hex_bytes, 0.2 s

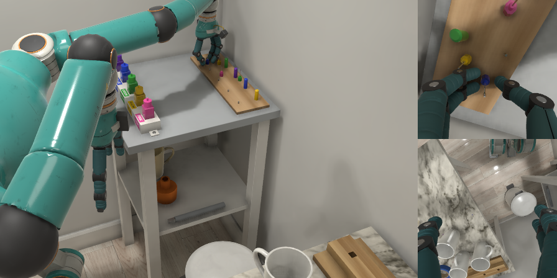R -170 606 691, 0 100 0, 0 0 100, 126, tips 0 -75 146, 12 74 147, -12 74 147. L 10 820 1526, 1 100 -1, -72 0 -70, 20, tips 0 19 145, 12 -18 146, -12 -18 147. Base. Camera 847, 1 60 80, 100 -2 0

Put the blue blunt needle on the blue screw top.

800800800800800800000800800800800800800800800800800800800800800800E8B8007D17FB80083580180083D800800800800
